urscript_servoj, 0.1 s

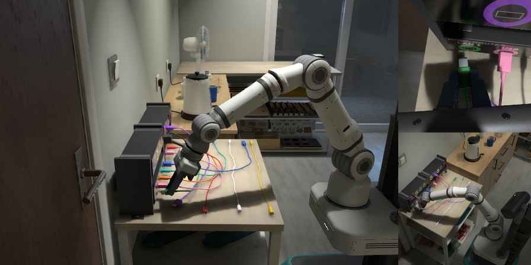R joints -18 28 90 -9 33 15, 709 190 66, 49 7 -87, 16 -99 1, 15. Torso joints 275. Base. Camera 637 1154 624, -2 -93 -36, -100 2 -1
servoj([-0.3123, 0.4910, 1.5691, -0.1543, 0.5699, 0.2608])
rq_move(221)
set_torso([0.275])
set_base([0.000, 0.000, 0.0000])

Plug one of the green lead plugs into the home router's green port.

servoj([-0.3331, 0.5149, 1.5428, -0.2788, 0.6015, 0.4958])
rq_move(255)
